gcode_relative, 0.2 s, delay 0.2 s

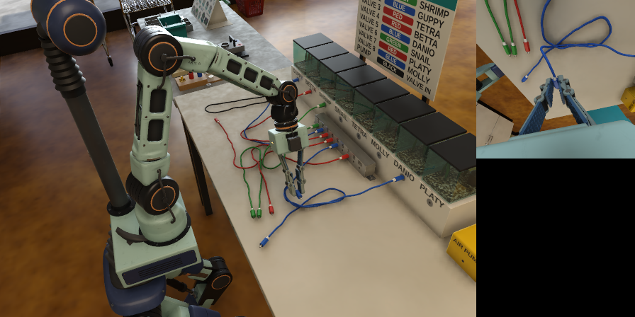R 419 -43 132, -1 -34 -94, 100 -1 -1, 13. Base. Camera 75 -794 929, 18 75 -63, 94 -32 -10

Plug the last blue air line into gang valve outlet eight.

G91 G1 X31.7 Y24.4 Z-1.1 A-0.1 B0.0 C15.5 S0.0
